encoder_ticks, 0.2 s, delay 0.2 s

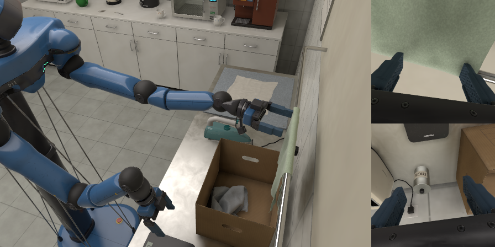R joints -3 37 98 0 -111 0, 668 -180 343, 41 3 -91, -6 100 1, 94. L joints -3 77 27 30 -16 -29, 978 134 614, 98 -19 0, 19 98 0, 94. Torso joints 831. Camera 936 -602 1256, -28 67 -68, 94 35 -4
2010,2469,3167,2052,782,2051,94,2012,2929,2354,2389,1863,1720,94,831

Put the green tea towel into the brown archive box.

2008,2473,3156,2051,787,2052,94,2023,2973,2257,2489,1907,1611,94,831
